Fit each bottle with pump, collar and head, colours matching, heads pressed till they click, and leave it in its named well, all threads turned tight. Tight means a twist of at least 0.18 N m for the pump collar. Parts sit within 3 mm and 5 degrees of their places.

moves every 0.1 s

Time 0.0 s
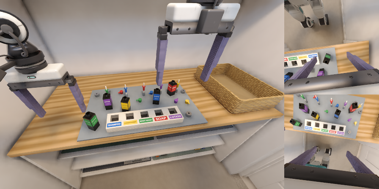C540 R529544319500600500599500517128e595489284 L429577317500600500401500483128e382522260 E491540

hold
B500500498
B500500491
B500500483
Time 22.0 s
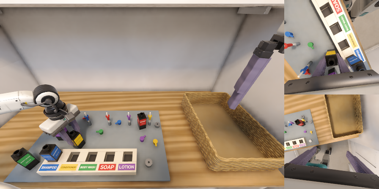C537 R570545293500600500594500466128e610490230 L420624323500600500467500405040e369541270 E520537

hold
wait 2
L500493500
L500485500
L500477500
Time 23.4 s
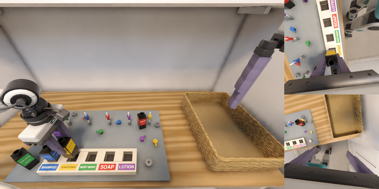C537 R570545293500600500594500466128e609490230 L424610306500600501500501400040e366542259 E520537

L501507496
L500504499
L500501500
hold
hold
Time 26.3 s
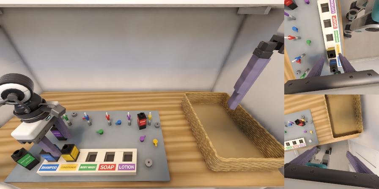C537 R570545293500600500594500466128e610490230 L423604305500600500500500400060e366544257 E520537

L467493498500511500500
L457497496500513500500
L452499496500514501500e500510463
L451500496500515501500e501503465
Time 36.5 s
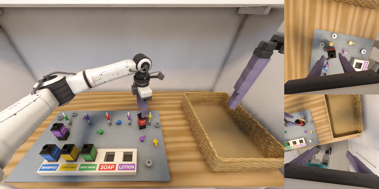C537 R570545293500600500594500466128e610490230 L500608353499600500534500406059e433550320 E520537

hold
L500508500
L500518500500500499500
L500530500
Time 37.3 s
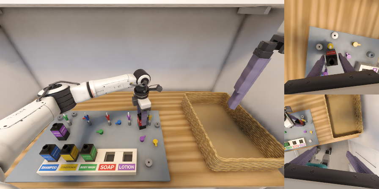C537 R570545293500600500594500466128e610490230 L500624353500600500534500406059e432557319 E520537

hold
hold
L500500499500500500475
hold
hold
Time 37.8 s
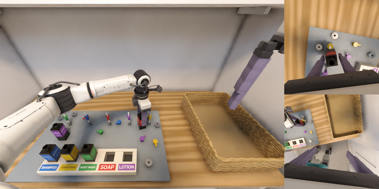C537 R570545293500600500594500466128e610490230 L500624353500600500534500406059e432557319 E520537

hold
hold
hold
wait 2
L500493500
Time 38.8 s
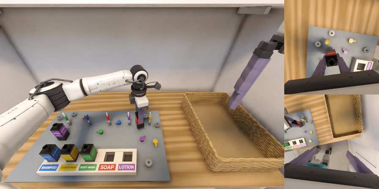C538 R570545293500600500594500466128e610490230 L496616348500600501530501404040e426554319 E520537

L472484462499508500500
L469488459499508500500
L469491458499508501500
L469493458499508501500
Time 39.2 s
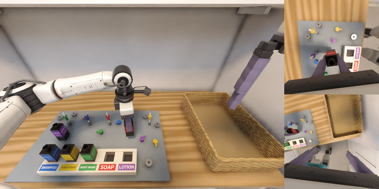C537 R570545293500600500594500466128e610490230 L483610331500600501518501402040e410553313 E520537

L469495458499508500500
L468497458499508500500
L469498458498508501500
L475502466499506501500
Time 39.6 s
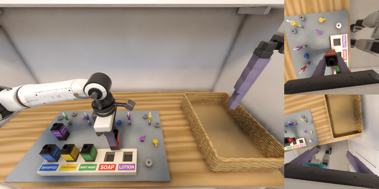C537 R570545293500600500594500466128e610490230 L469609312500600501506501400040e395551304 E520537

L482506475499505500500
L491507487
L497507496
hold
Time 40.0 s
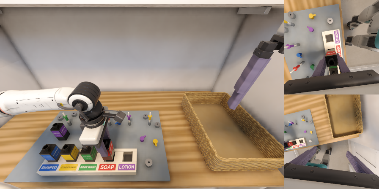C537 R570545293500600500594500466128e610490230 L464612306500600500501500400040e390551300 E520537

L500501500
L500500500
hold
hold
L501503500
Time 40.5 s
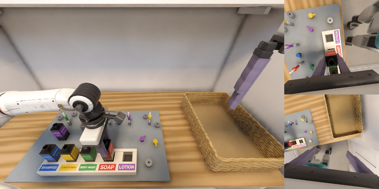C537 R570545293500600500594500466128e610490230 L464612306500600500501500400040e389551300 E520537

L501507501500500501500
L500511501
L500515500
L500516500
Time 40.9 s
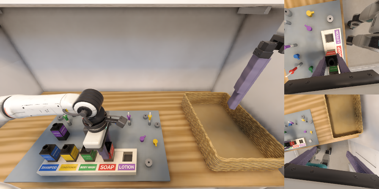C537 R570545293500600500594500466128e610490230 L464618306499600500501500400040e390553300 E520537

L500514500
L500508500
hold
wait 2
L500500500500500500520
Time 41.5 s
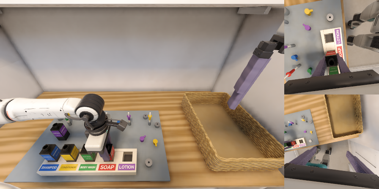C537 R570545293500600500594500466128e610490230 L464621306499600500501500400040e390554299 E520537

hold
hold
hold
hold
hold
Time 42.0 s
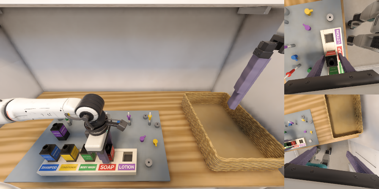C537 R570545293500600500594500466128e610490230 L464621306499600500501500400060e390554299 E520537

L500495500
L500487500
L500476500
L501464500
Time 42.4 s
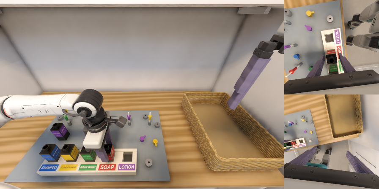C537 R570545293500600500594500466128e610490230 L464615306499600500501500400060e390552300 E520537

L498463501
L494473502
L483483507
L468490513
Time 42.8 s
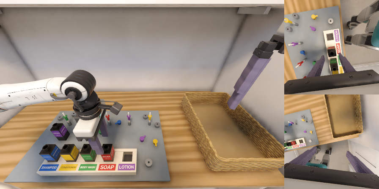C537 R570545293500600500594500466128e610490230 L461603307499600500501500400060e387548298 E520537

L458494517
L454496519
L452498520
L452499520
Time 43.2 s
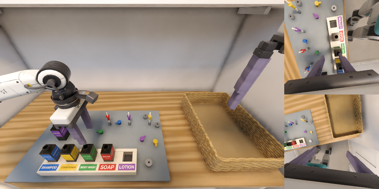C537 R570545293500600500594500466128e610490230 L441601315500600500501500400060e375542282 E520537

L452500520
L452501520
L452501520
L452502520
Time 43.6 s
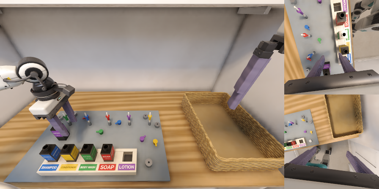C537 R570545293500600500594500466128e610490230 L420601324500600500501500400060e369537269 E520537

L452504520e494497485
L452506520
L458507518
L466510514
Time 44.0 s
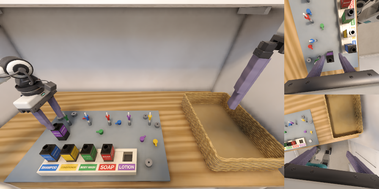C537 R570545293500600500594500466128e610490230 L400603332500600499501499400060e368536265 E520537

L478511509
L491510504
L499507501
hold
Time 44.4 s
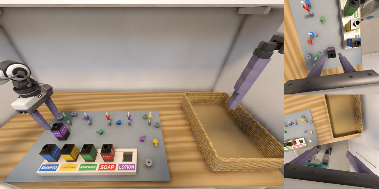C537 R570545293500600500594500466128e610490230 L394607335500600500501500400060e368536265 E520537

hold
hold
L500508499
L500518499500499499500
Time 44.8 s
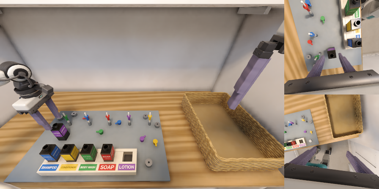C537 R570545293500600500594500466128e610490230 L394609335499600500501500400060e368536265 E520537

L500529499
L500535500
L500529500
L500518500
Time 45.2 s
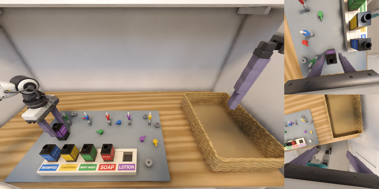C538 R570545293500600500594500466128e610490230 L394622334500600499502499400060e368536266 E520537

L501508500
L500502500
hold
L500500501501500500475
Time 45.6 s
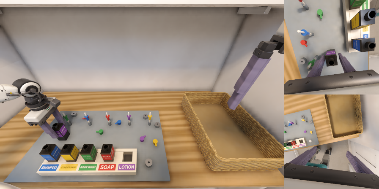C537 R570545293500600500594500466128e610490230 L394624334500600500502500400060e368537267 E520537

hold
hold
hold
L500500500
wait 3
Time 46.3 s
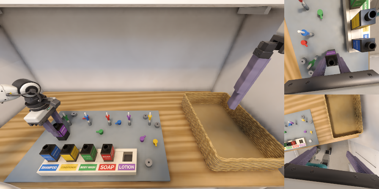C537 R570545293500600500594500466128e610490230 L394624334500600501502501400040e368536266 E520537

L500491500
L503481499
L515471495
L528465491
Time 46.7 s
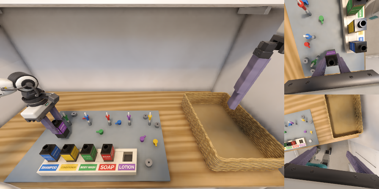C537 R570545293500600500594500466128e610490230 L399615333500600501502501400040e368535265 E520537

L536465489
L542468487499500500500
L545470485
L546472485
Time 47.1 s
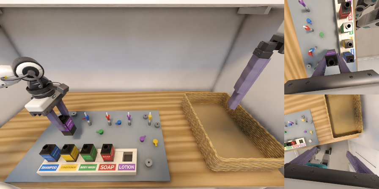C538 R570545293500600500594500466128e610490230 L417601327499600501502501400040e369537268 E520537

L547475485
L548477485
L550479485
Re500500500 L550481484e522505539
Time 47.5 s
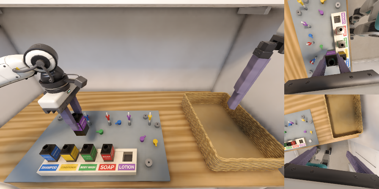C537 R570545293500600500594500466128e610490230 L438591320500600501502501400040e374541281 E520537

L551484484
L551487483
L552493483
L553498483e541498539
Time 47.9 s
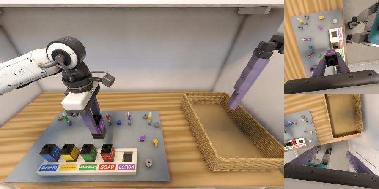C537 R570545293500600500594500466128e610490230 L461586313499600500502500400040e388542300 E520537

L552507484e540494533
L548516485
L540530487500501499500
L531542490
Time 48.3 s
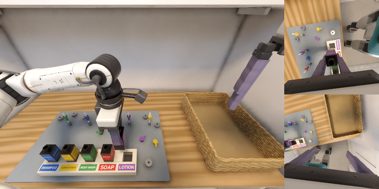C537 R570546293500600500594500466128e610490230 L480596307499600501501501400040e406544313 E520537

L519545494
L509542497
L503529499
L500514500
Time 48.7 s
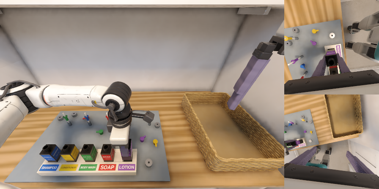C538 R570546293500600500594500466128e610490230 L485612306500600500501500400040e410552314 E520537

L500505501
L500501500
hold
hold
L499503501
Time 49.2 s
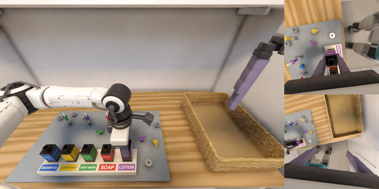C537 R570546293500600500594500466128e610490230 L484612306500600500501500400040e410553313 E520537

L499507501499500501500
L499511500
L500515500500500500500
L500516500
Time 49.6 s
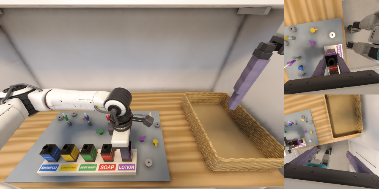C538 R570546293500600500594500466128e610490230 L484617306499600500501500400040e410555313 E520537

L500515500
L500509500
hold
L500500500
hold
L500500500500500500514
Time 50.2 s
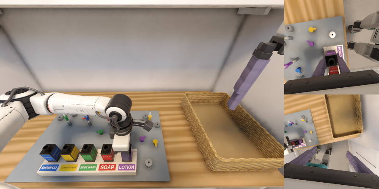C537 R570546293500600500594500466128e610490230 L484621306500600500501500400040e410557312 E520537

hold
hold
hold
L500499500
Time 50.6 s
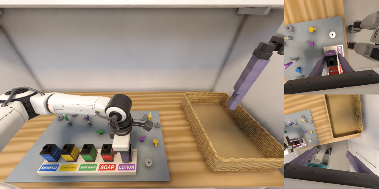C537 R570546293500600500594500466128e610490230 L484621306500600500501500400054e410557312 E520537

L500491500
L500481500500500500478
L500468500e502481505
L499460500e502478505
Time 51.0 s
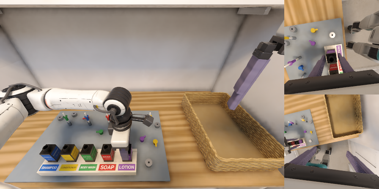C537 R570545293500600500594500466128e610490230 L484613306500600500501500400054e410552313 E520537

L495467503
L489479508
L477488519
L465492528
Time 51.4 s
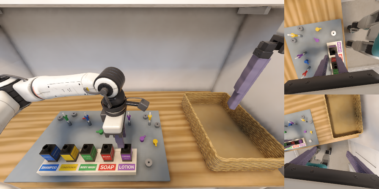C537 R570545293500600500594500466128e610490230 L479602310500600500501500400032e405547312 E520537

L459496532
L458498533
L458499533
L458500533
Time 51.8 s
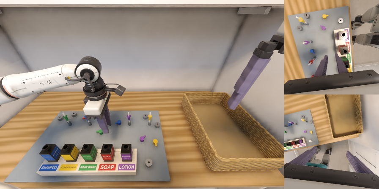C537 R570545293500600500594500466128e610490230 L460601325500600499501499400032e390545301 E520537

L458501534
L458502534
L458503533
L458504533
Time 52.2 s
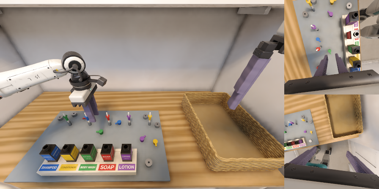C537 R570545293500600500594500466128e610490230 L442601339500600499501499400032e383544294 E520537

L458505534
L459507532
L466510527
L474513520
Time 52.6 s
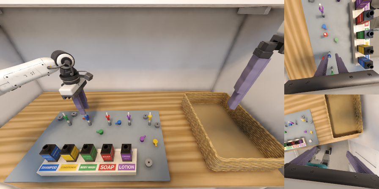C537 R570545293500600500594500466128e610490230 L424605353500600499501499400032e381544292 E520537

L487512511
L496508504
L500504501
hold
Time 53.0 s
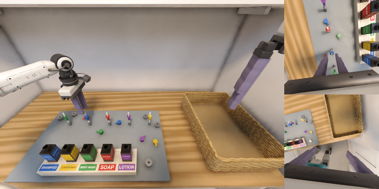C537 R570545293500600500594500466128e610490230 L421608356500600500501500400032e381545292 E520537

hold
hold
L501505499
L501510499
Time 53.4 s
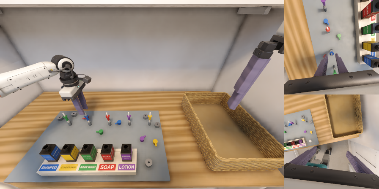C537 R570545293500600500594500466128e610490230 L421610355499600500501500400032e381545292 E520537

L501515500
L501517500
L500515500
L500510500
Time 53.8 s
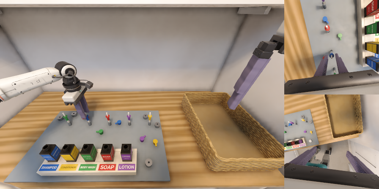C537 R570545293500600500594500466128e610490230 L421616355499600500501500400032e382547292 E520537

hold
L501501500
hold
L500500500500500500468
hold
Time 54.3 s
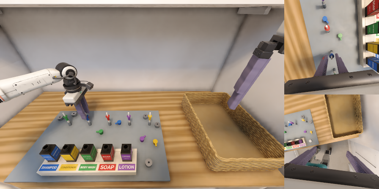C537 R570545293500600500594500466128e610490230 L421617355499600500501500400032e382547292 E520537

hold
hold
hold
hold
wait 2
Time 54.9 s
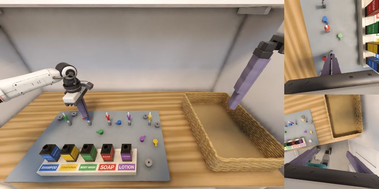C537 R570545293500600500594500466128e610490230 L421617355499600500501500400005e382547292 E520537

L500493500e499493500
L500484500e498493498
L500472499
L499464497500500500500
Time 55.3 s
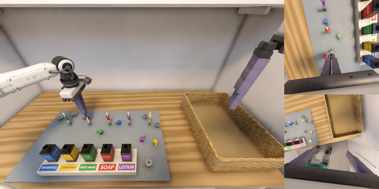C537 R570545293500600500594500466128e610490230 L421608355499600500501500400005e381544292 E520537

L496461487
L492463475
L488468466
L487474461
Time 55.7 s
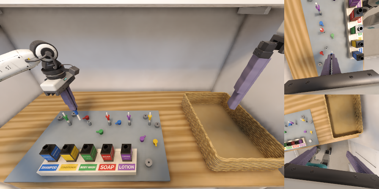C537 R570545293500600500594500466128e610490230 L417593343499600501501501400005e376541284 E520537

L486479458
L485481457
L485483456
L485486455
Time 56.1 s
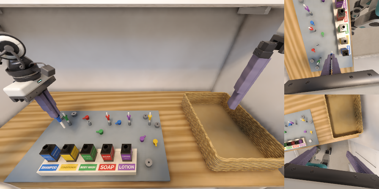C537 R570545293500600500594500466128e610490230 L411585324499600501501501400005e369537268 E520537

L485488454e489497457
L485491456e492499456
L488497464e495498461
L491501474e498493468
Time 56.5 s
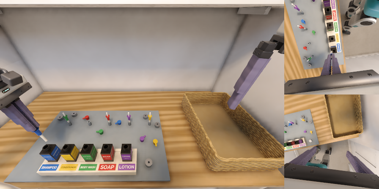C537 R570545293500600500594500466128e610490231 L405582307499600501501501400005e365536249 E520537

L496505486
L499507496
L500505500
hold
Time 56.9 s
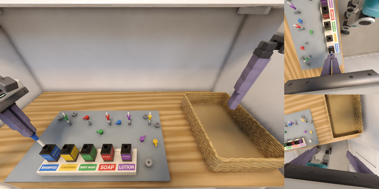C537 R570545293500600500594500466128e610490230 L405584305499600500501500400005e365534244 E520537

hold
hold
L499507501
L499515501500500499500
L500520500
